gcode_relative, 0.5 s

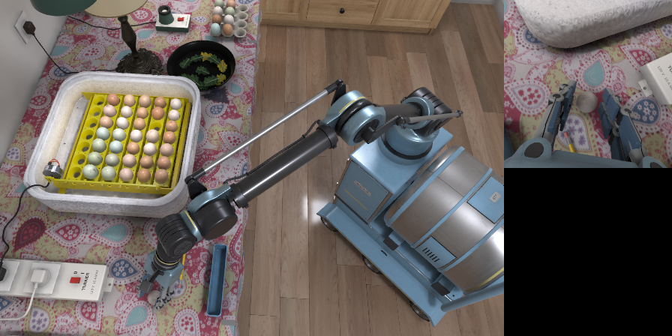R 370 1078 55, -7 51 -85, 99 15 0, 49. Camera 65 1012 1117, 35 -33 -88, -66 -75 2

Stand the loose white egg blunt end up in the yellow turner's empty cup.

G91 G1 X-0.5 Y1.3 Z-3.8 A0.0 B0.0 C0.0 S42.6
